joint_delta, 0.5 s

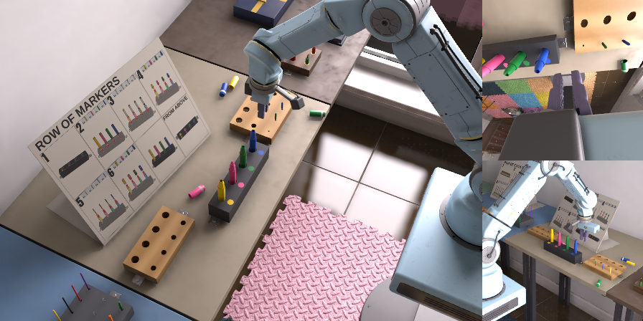R joints 5 42 2 95 -13 50 -22, 608 -33 146, 1 2 -100, 9 -100 -2, 13. Torso joints 519. Base. Camera 219 863 1207, 27 -55 -79, -89 -45 0

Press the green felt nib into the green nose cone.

R569563486488514440480500 B500500500
